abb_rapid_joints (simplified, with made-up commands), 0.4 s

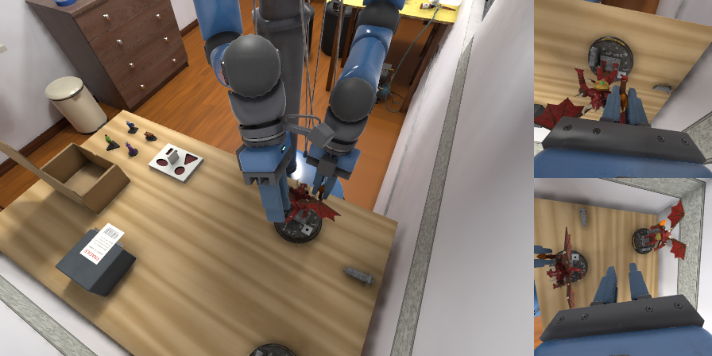R joints 0 2 119 0 -93 123, 529 -216 293, 48 0 -88, 74 -54 40, 24. L joints -38 9 90 2 -84 -8, 449 -84 163, 19 -20 -96, 72 69 0, 15. Torso joints 830. Base. Camera 727 -276 687, -55 13 -83, 28 96 -4
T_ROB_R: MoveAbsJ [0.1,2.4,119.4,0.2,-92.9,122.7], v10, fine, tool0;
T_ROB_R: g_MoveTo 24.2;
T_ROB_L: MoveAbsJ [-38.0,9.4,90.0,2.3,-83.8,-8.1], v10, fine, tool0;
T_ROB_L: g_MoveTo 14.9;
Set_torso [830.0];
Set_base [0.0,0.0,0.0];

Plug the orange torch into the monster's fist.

T_ROB_L: MoveAbsJ [-38.1,9.6,89.7,2.2,-83.8,-8.1], v10, fine, tool0;
T_ROB_L: g_MoveTo 29.9;
Set_base [0.1,0.1,0.0];
